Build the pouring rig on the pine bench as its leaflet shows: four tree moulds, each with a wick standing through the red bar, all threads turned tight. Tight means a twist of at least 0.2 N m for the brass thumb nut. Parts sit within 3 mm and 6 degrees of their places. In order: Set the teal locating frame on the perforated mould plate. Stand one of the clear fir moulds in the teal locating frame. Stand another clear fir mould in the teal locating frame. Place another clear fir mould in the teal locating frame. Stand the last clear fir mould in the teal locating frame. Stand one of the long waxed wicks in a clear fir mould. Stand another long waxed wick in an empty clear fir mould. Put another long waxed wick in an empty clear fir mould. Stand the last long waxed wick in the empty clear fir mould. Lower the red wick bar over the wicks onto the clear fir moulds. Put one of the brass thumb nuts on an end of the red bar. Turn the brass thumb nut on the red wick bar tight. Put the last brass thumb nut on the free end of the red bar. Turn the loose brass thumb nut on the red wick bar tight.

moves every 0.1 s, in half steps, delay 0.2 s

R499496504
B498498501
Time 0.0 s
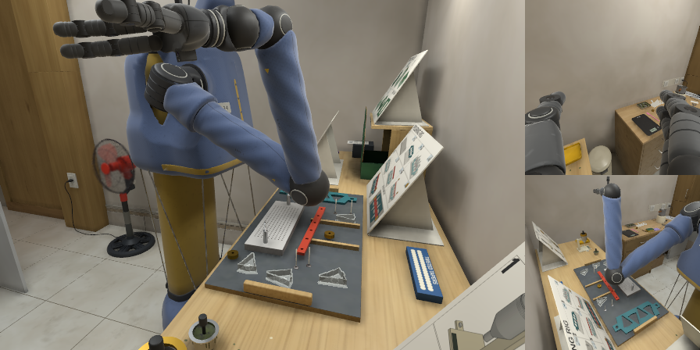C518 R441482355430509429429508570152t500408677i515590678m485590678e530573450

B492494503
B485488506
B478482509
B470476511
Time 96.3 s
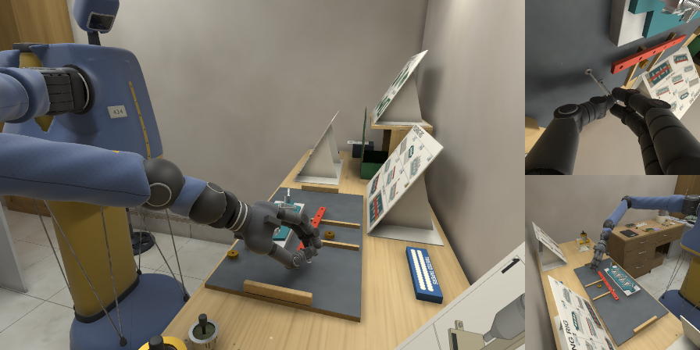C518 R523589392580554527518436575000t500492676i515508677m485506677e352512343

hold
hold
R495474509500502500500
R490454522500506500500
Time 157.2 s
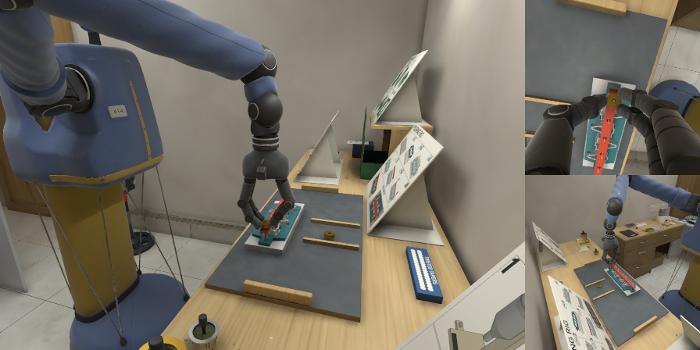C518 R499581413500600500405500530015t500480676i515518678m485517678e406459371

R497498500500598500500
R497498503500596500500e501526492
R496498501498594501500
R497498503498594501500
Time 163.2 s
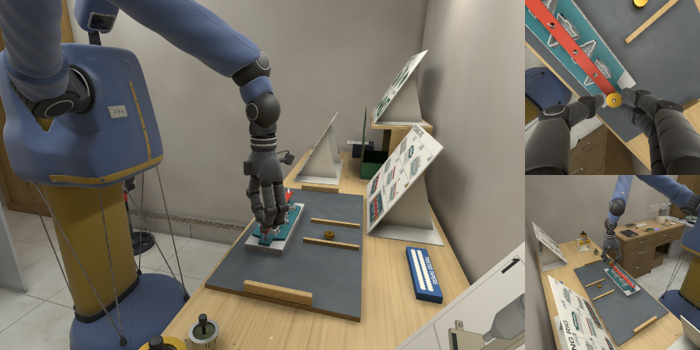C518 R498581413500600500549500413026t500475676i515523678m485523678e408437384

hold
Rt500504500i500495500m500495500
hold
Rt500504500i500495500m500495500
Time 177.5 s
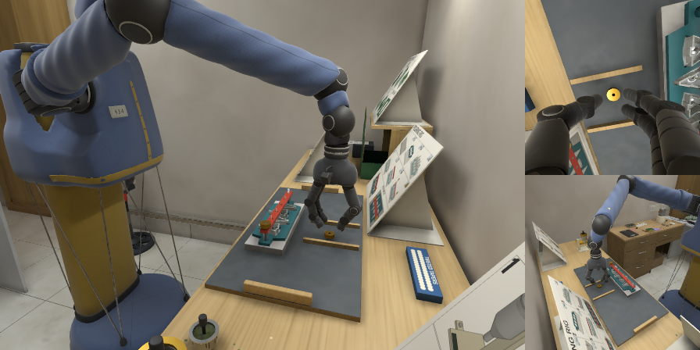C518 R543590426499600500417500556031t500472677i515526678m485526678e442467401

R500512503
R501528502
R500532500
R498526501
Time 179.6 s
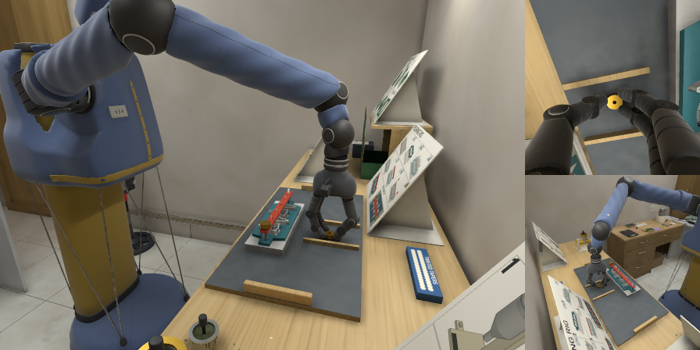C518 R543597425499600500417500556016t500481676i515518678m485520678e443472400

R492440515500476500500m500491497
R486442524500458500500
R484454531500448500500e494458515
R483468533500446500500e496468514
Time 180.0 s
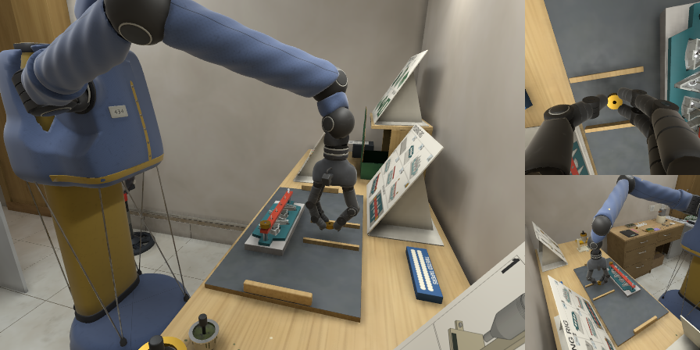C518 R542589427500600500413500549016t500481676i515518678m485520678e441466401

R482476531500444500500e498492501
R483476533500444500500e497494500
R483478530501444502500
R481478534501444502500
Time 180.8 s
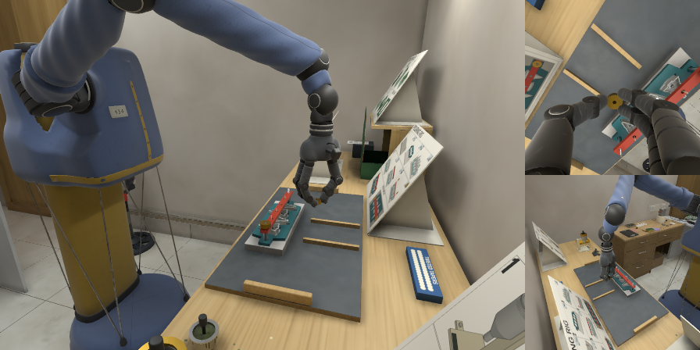C518 R535577440500600499405500467016t500481676i515518678m485520678e438452404

R482488531501444502500
R481486534500444500500
R483488533502444499500
R483492533500444500500
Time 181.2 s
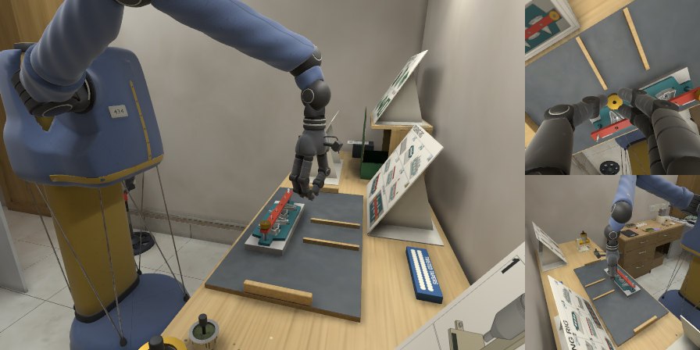C518 R532575446500600500428500431016t500481676i515518678m485520678e437450404

R483492533500444500500e503502503
R481492534501444502500e503510497
R482494531501444502500e502496506
R483492533502444499500
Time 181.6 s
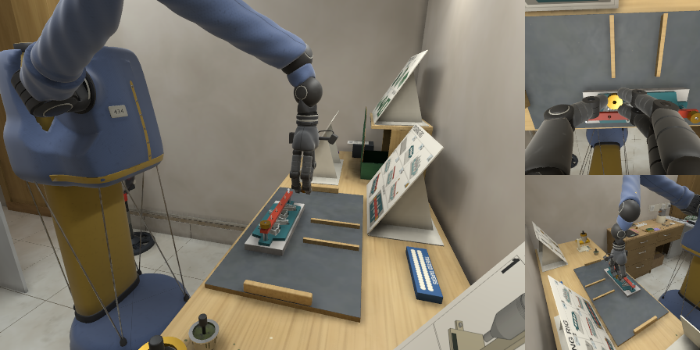C518 R528573453500600499464500407015t500481676i515518678m485520678e437446407

R483492533502444499500
R480494532500444500500
R483494533500444500500
R483494533500444500500
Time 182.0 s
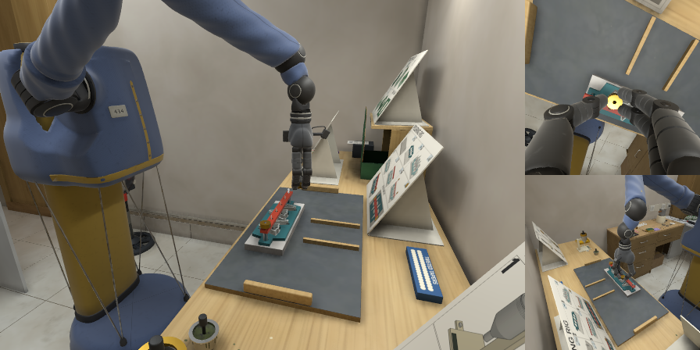C518 R525573460500600500506500400015t500481676i515518678m485520678e436443408

R483496533500444500500
R482496531500444500500
R482496531501448502500e501480523
R483498527501454502500
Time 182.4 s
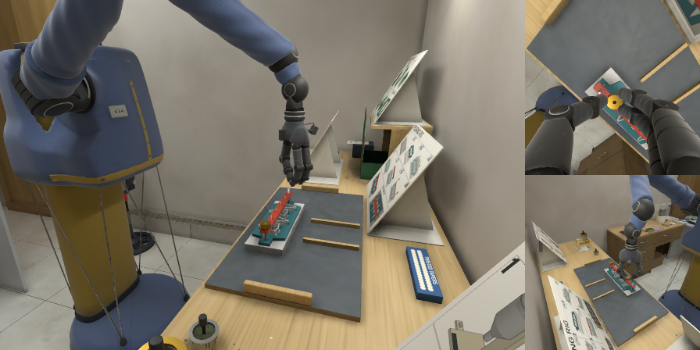C518 R521572467500600500548500412015t500481676i515518678m485520678e436438413

R490510519500468500500
R495520509500486500500
R498516504
R500504503502500499500
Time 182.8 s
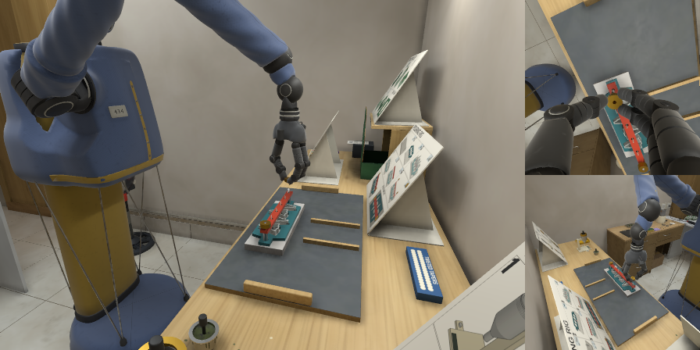C518 R518573472500600500574500433015t500481676i515518678m485520678e437434418

hold
hold
hold
hold
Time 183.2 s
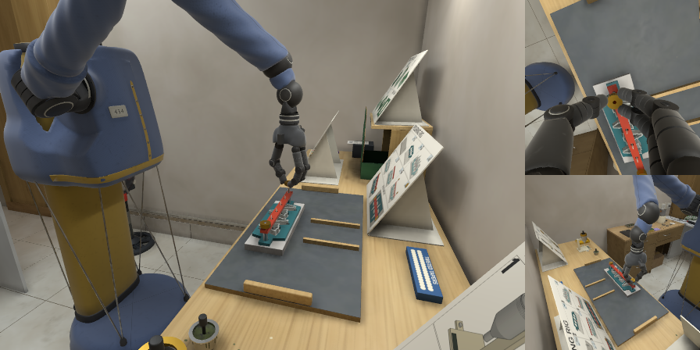C518 R518576472500600501575500434015t500481676i515518678m485520678e437435417

hold
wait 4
R499500506497500500500
R501504507
R499506506497500500500
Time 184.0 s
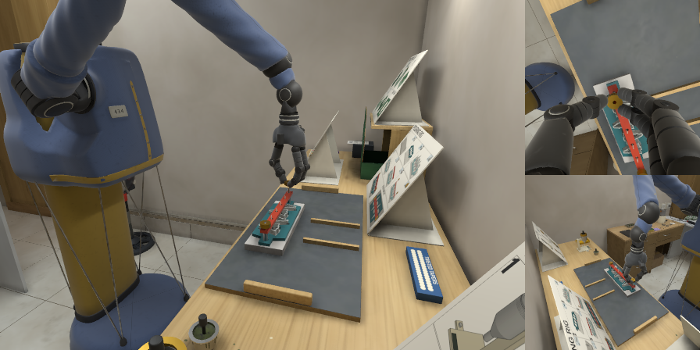C518 R518576472500600501575500434015t500481676i515518678m485520678e437436417

R498504501
R498504501
R500506503
R500508503
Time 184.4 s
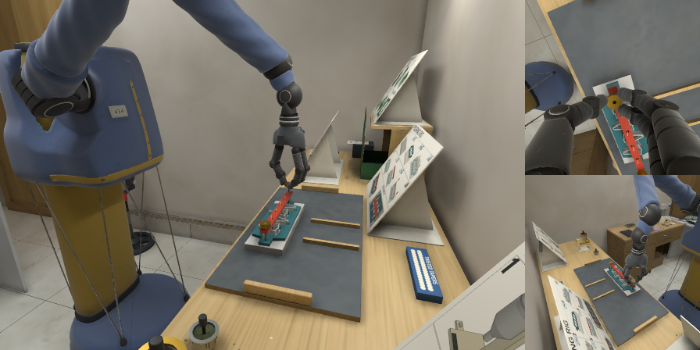C518 R518577473500600499575499434015t500481676i515518678m485520678e438436419

R497508503
R497506503
R498506501
R500504503
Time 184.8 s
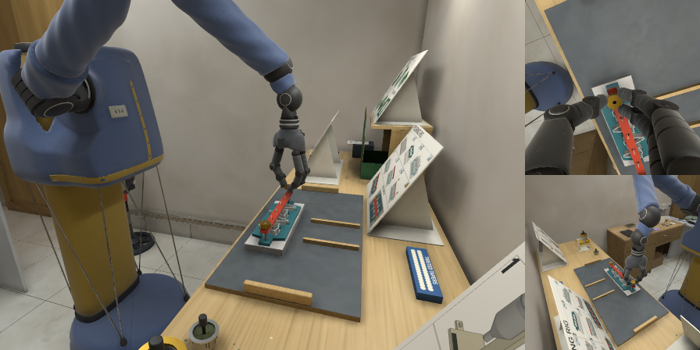C518 R518579473500600499575499434015t500481676i515518678m485520678e439437418

R500502503
hold
hold
hold
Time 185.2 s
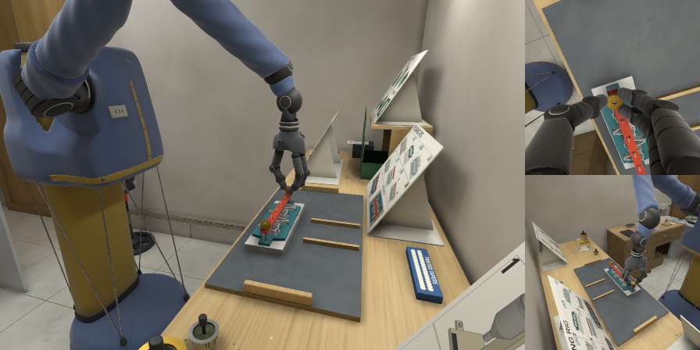C518 R518581473500600499575499434016t500481676i515517678m485520678e440438418

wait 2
R498498501502520499500t500510496i500494498
R500498500503544500500
R500498500501570502500
R498498501500588500500t500510496m500492497
R500498503500598500500e506536479
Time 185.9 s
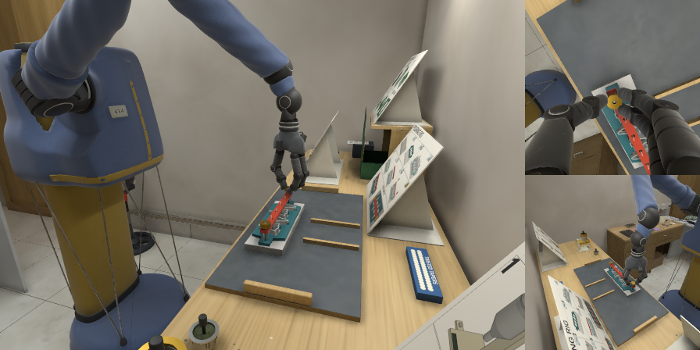C518 R519581473501600500564500423016t500480676i515517678m485520678e440440416

R500498503498600501500i500495498
R500498503498600501500
R500498503500598500500
R498498501500598500500
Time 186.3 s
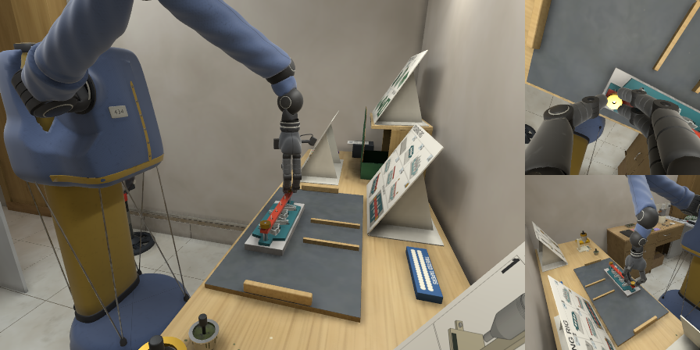C518 R519581473500600500498500400016t500480676i515517678m485520677e440447411

R498498501498598501500e508534488
R500498503498598501500
R498498504498600501500
R498496504500600500500
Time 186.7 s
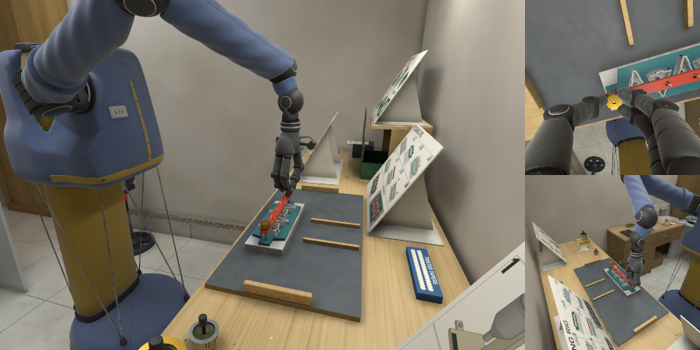C518 R520581472500600500431500428016t500480676i515517677m485520677e441455407

R498498504500598500500e505532488
R498498504498598501500
R498496504498598501500
R498496504500598500500e504532489
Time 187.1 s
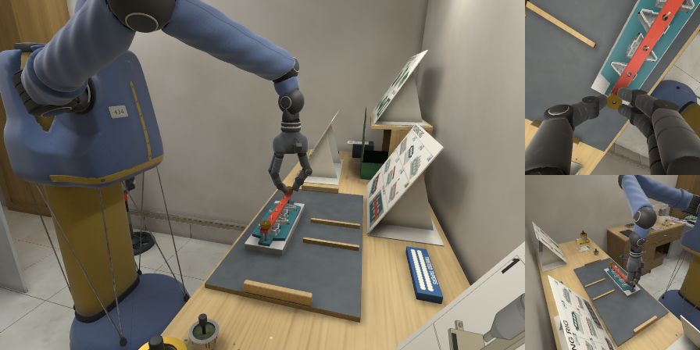C518 R520581472500600500400500496016t500480676i515518677m485520677e442462403

R498498504500598500500
R498496504500596500500
R499496506500594500500e504530492
R499498506500594500500
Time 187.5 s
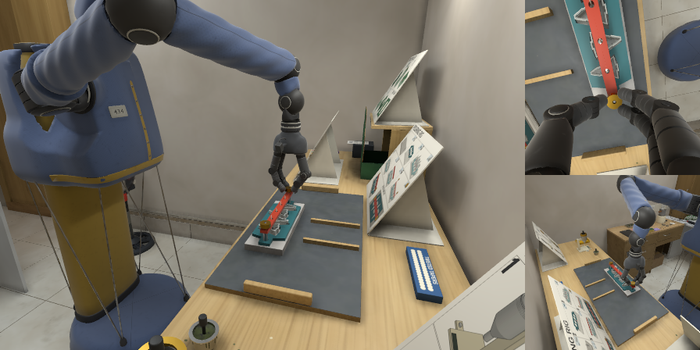C518 R519581471500600500424500565016t500480676i515518677m485520677e442468400

R499496506500594500500
R501496504500594500500e503526495
R501496504500594500500
R499496506500592500500e501492504
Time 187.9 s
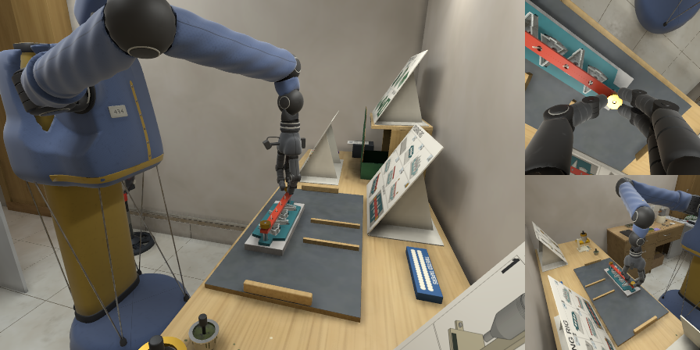C518 R519581471500600500486500599016t500480676i515518678m485520677e442474398

R499496506500590500500e501484507
R499496506500588500500
R499496506500586500500
R501496504500586500500e503508500
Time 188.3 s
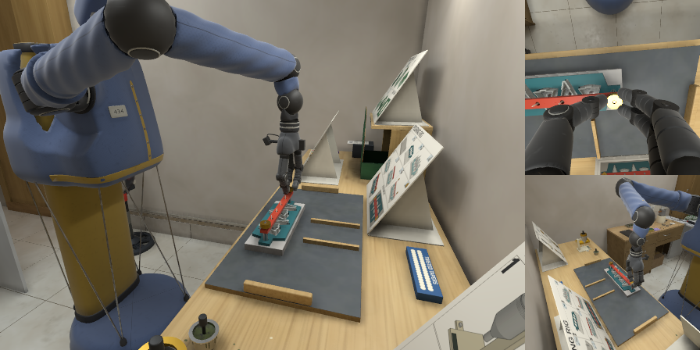C518 R518581471500600500553500585016t500480676i515517677m485520677e442474398

R501496504500586500500e501482507
R499496506500588500500
R500496503500582500500e501504502
R500496503500568500500e501478510
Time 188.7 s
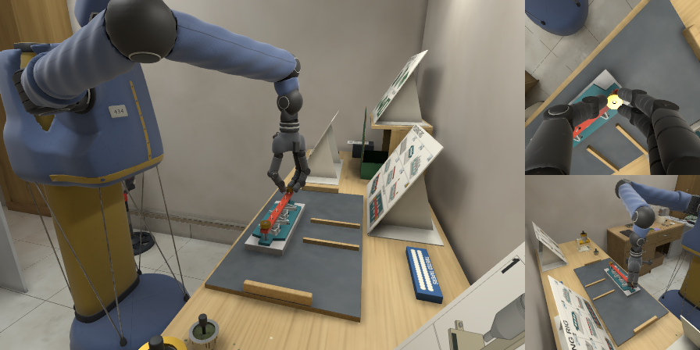C518 R518581472500600500594500535016t500480676i515517677m485520677e442474398

R498496504500548500500e500462516
R500496503500524500500
R498496501
hold
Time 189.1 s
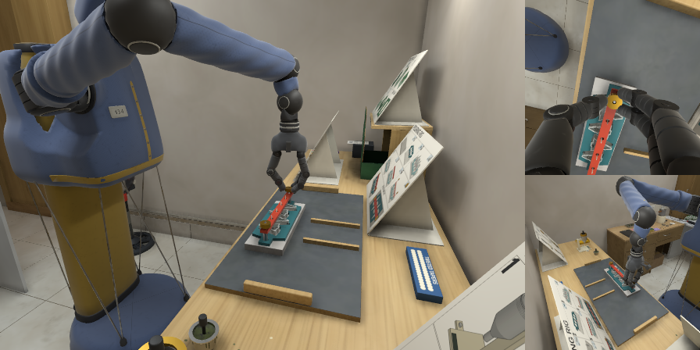C518 R518581472500600500599500484016t500481676i515517677m485520677e442470399

hold
Rt500506498i500497499m500495499e501492504
R498496501500492500500t500501500i500499500m500499500e499478508
R498494501499474498500t500499500i500501500m500501500e497466513
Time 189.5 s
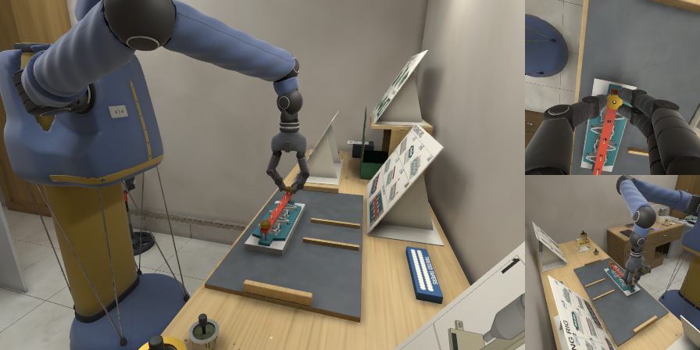C518 R518581472500600501598500481016t500481676i515518677m485520677e442470399

R498494501499456498500t500498500i500502500m500502500
R498494501500432500500t500497500i500503500m500504500e498476510
R500496500500412500500
R500496500500402500500m500501500e499472514
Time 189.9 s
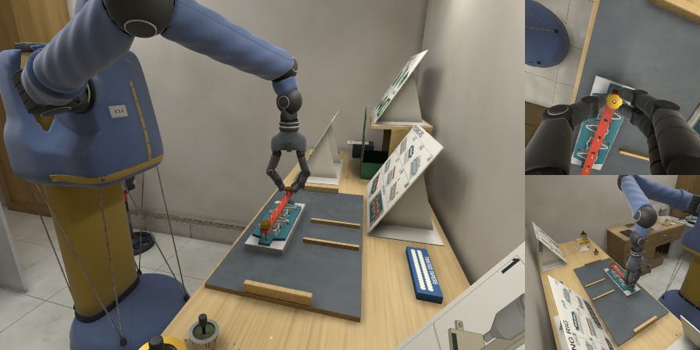C518 R518581472500600500600500499019t500479677i515520678m485521678e441463401

R498496501500402500500t500499500i500502500
R498496501500406500500t500499500i500502500
R501496502500412500500t500499500
R501496502500414500500t500499500
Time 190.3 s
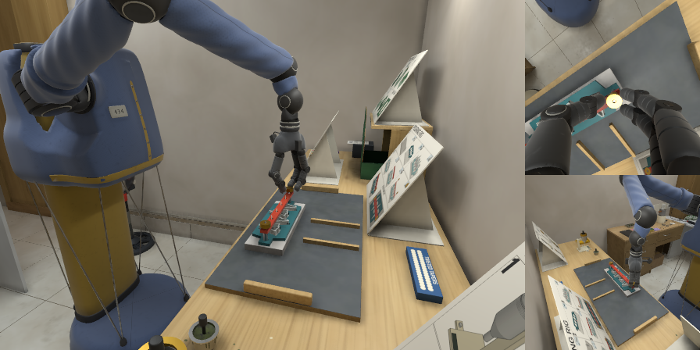C518 R518581472500600500577500564024t500476677i515522678m485524678e441457404

R501498502502410499500
R501498502502406499500
R500496503500402500500e501472523
R500496503500402500500
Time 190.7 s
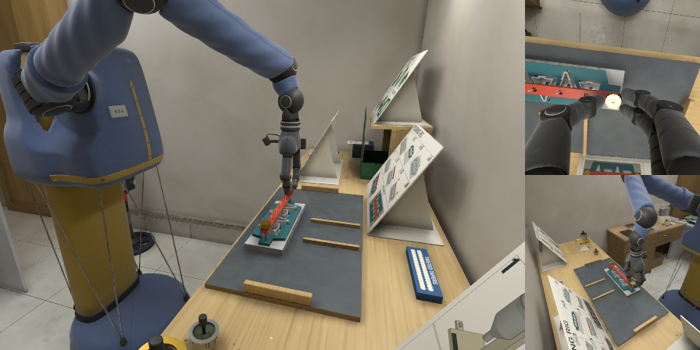C518 R519581471499600500519500598026t500475677i515523678m485524678e440453407

R501496504502402499500e501470526
R501498504502402499500
R500496503499402498500
R500496503499402498500e500468531
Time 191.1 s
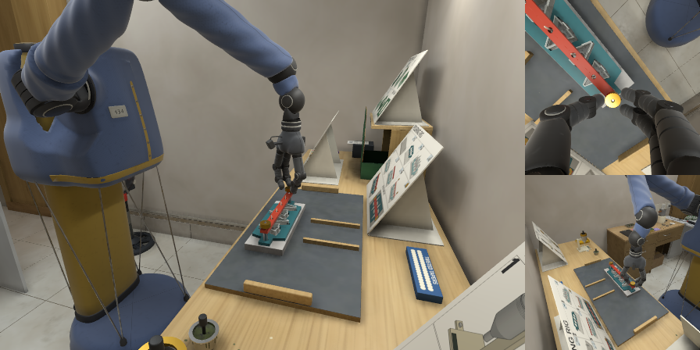C518 R519580472499600500447499585026t500475677i515523678m485523678e440445412

R498498504502402499500
R497496505502400499500e499470533
R498496504500398500500
R498496504500396500500
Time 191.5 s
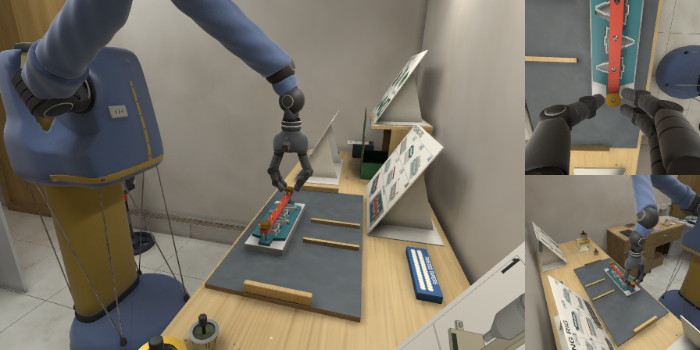C518 R520580472500600500403500526026t500475677i515523678m485523678e440438419

R498498504502398499500e498470535
R498498504502398499500
R497496503502396499500
R495496504502396499500e499472540
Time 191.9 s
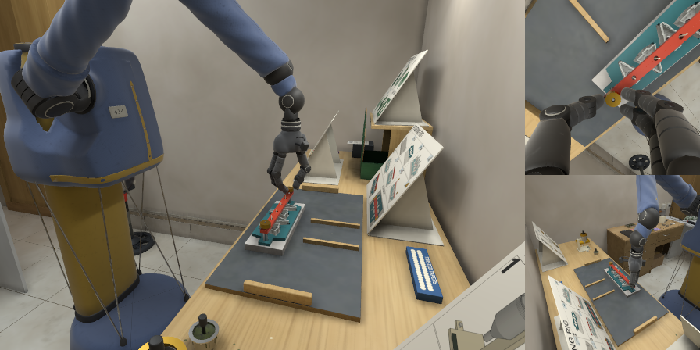C518 R519581473500600500413500450026t500475677i515523678m485523678e439430427

R497496503500398500500
R495496504500402500500e501484533
R496498501502404499500e501496510
R496498498502406499500e502504499
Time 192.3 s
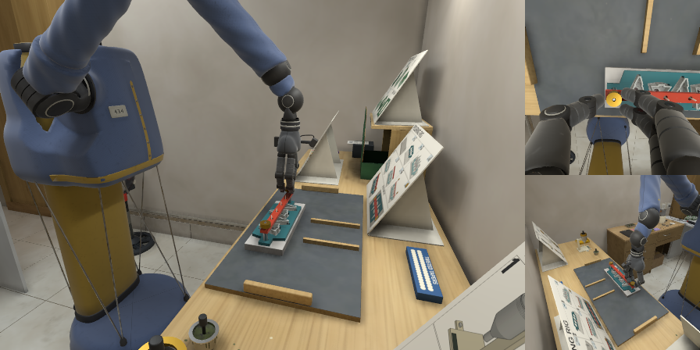C518 R519580473500600500474500403026t500475677i515523678m485523678e438423437

R497498500500406500500e503508495
R497498503500412500500e506510495
R497500503500430500500e505508496
R498500501500450500500
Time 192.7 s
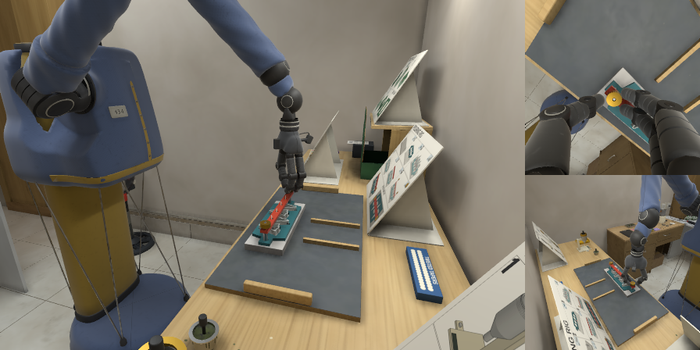C518 R519580472500600500545500411026t500475677i515524678m485523678e438421438

R498500501500476500500e506508498
R498496504500494500500
hold
R500498503
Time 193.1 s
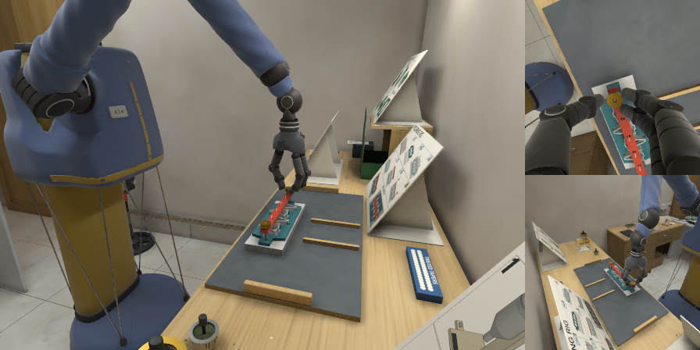C518 R518581472500600500575500434026t500475677i515524678m485523678e438422438

hold
Rt500502500i500498500m500499500
R498498501500502500500t500506500i500495500m500496500
R498498501500504500500i500495500e505516481
R500498503500518500500t500505500i500499500m500496500e507534455
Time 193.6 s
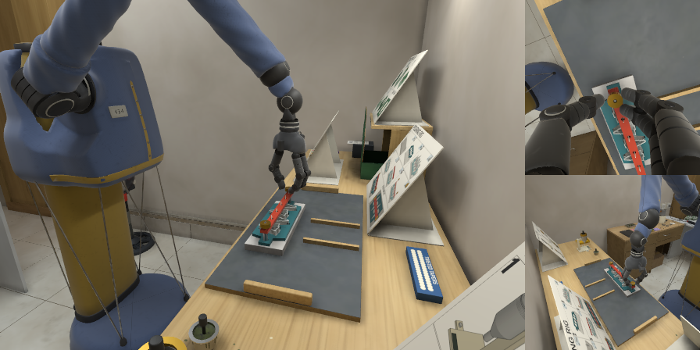C518 R518581473500600500576500434025t500475677i515523678m485523678e438422438

R500498503500536500500t500501499i500499499m500501500e508544444
R500498503500562500500t500504498i500496498m500498499
R500498503498588501500t500508497i500493498m500495498
R499496506498600501500t500511496i500492498m500493498
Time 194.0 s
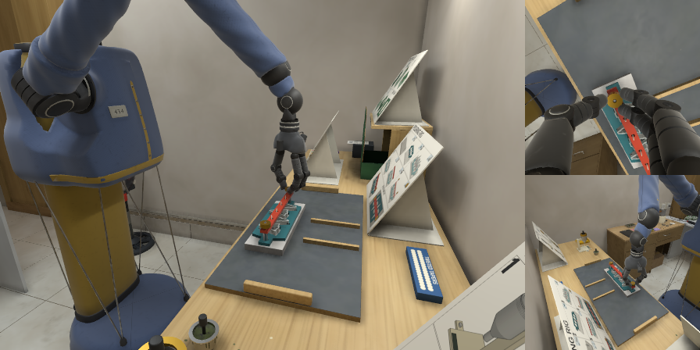C518 R519581473500600500565500424019t500480677i515521678m485521678e438427430

R501496504497602500500
R500498503497604500500i500491497
R501496502500604500500e507538471
R500498500500602500500
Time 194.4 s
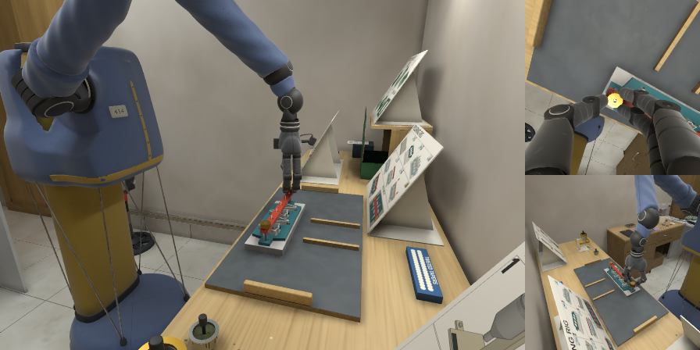C518 R519581473500600500500500400016t500481676i515521678m485519677e439435422

R498498501498600501500
R498498501498600501500
R498496501498598501500e508536478
R497496500498598501500
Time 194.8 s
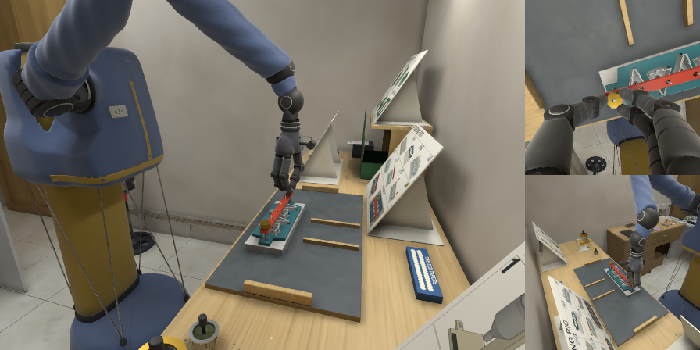C518 R520581473500600500429500429016t500481676i515520678m485518677e440443415

R498498501498598501500
R498498501498598501500e506536482
R497496500498598501500
R496498501498598501500
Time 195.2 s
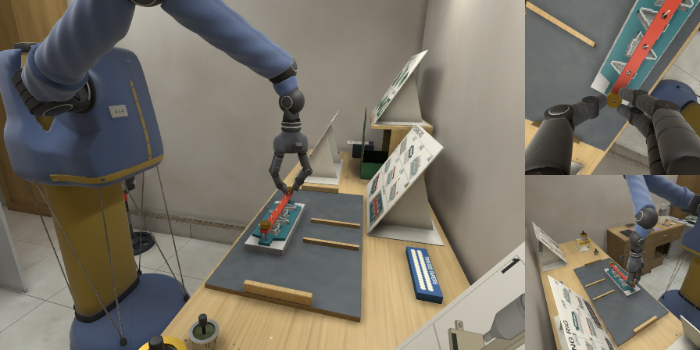C518 R520581472500600500400500497016t500480676i515519678m485518677e441450409

R496498501500598500500e504534483
R496498501500598500500
R494496502498598501500
R495498504498598501500e505536488
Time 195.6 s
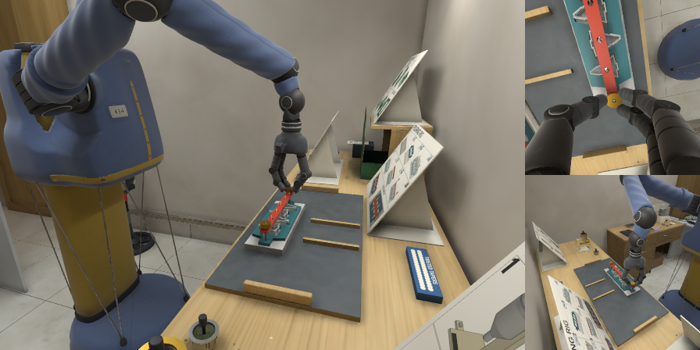C518 R520581472500600500425500566016t500480676i515519678m485518677e441457405

R495498504498598501500i500493498m500497499
R495498504498596501500e504532489
R497498505500594500500
R497496505500594500500e502528490
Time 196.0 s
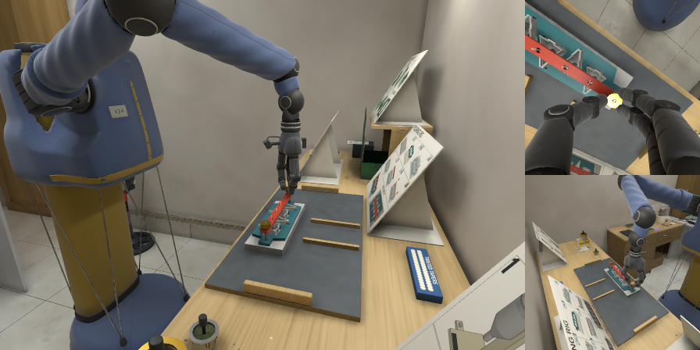C518 R519581471500600500490500599016t500480676i515519678m485518677e442464402

R497498505500594500500
R498498507500594500500e504528492
R498498507501594502500
R498498507500592500500e505526496
